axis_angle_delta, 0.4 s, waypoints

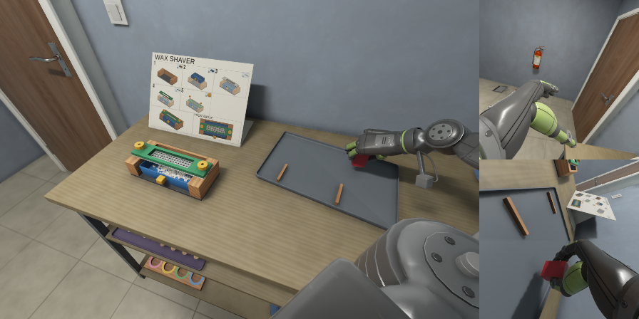R 268 -634 73, 33 -43 -84, 81 58 2, 30, tips 13 22 124, 25 66 126, 7 68 125, -10 43 56, -22 42 51. L 460 257 494, 78 -35 -52, -51 -84 -20, 96, tips 15 12 123, 21 -106 124, 4 -106 125, -13 -107 122, -28 -104 102. Base. Head -35 43. Camera 87 -49 518, 60 -41 -69, -57 -82 0

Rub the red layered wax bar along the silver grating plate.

right position: 0.0 0.1 -2.6; rotation: -0.91 0.40 -0.13 0.1; gripper: 1.5; thumb: 0.5 3.5 -1.3; index: -0.3 -1.7 -0.5; middle: -0.2 -1.6 -0.7; ring: 0.0 0.0 0.0; little: 0.0 0.0 0.0
left position: 0.0 0.0 0.0; rotation: -0.93 0.21 0.31 0.1
base: 0.0 0.0 0.0
